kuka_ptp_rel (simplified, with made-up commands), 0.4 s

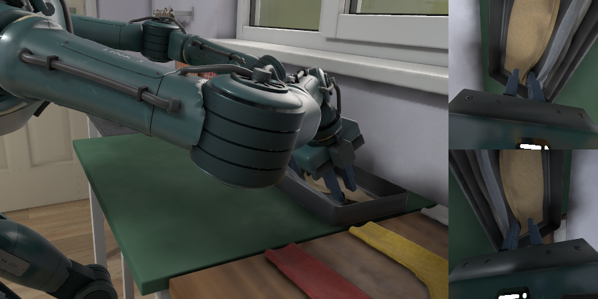R joints 73 44 -81 95 55 -69 -40, 586 -210 40, 49 2 -87, 87 7 49, 20. L joints 84 -4 -97 65 58 -74 -11, 586 -72 43, 50 4 -87, -87 -6 -50, 20. Torso joints 266. Base. Camera 130 -728 327, 37 87 -32, 92 -38 3

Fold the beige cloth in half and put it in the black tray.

R: PTP_REL {A1 0.17, A2 -0.10, A3 0.10, A4 -0.03, A5 0.14, A6 -0.23, A7 -0.05}
R: GRIP(20.2)
L: PTP_REL {A1 0.11, A2 -0.05, A3 0.15, A4 -0.35, A5 0.15, A6 0.01, A7 -0.37}
